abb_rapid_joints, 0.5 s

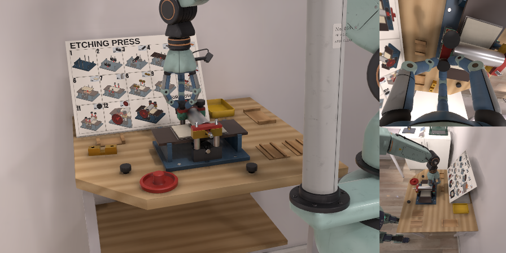R joints -28 38 85 -3 53 -132, 502 264 124, 0 0 -100, -95 31 0, 20, tips 0 -18 145, 18 9 146, -14 9 145. Torso joints 308. Base. Camera -558 561 482, 89 -27 -36, -30 -95 -2
MoveAbsJ [-27.5,37.8,84.9,-3.2,52.6,-132.3], vmax, fine, tool0;
g_MoveTo 20.4;
Set_thumb [0.0,-17.6,145.4];
Set_index [18.1,9.5,145.7];
Set_middle [-14.2,8.5,144.9];
Set_torso [307.5];
Set_base [0.0,0.0,0.0];

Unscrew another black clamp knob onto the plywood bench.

MoveAbsJ [-27.4,37.5,85.3,-3.3,52.6,-167.3], vmax, fine, tool0;
g_MoveTo 32.1;
Set_thumb [0.0,-24.5,145.8];
Set_index [23.7,12.6,146.0];
Set_middle [-20.5,12.8,145.7];
Set_base [0.2,0.0,0.0];
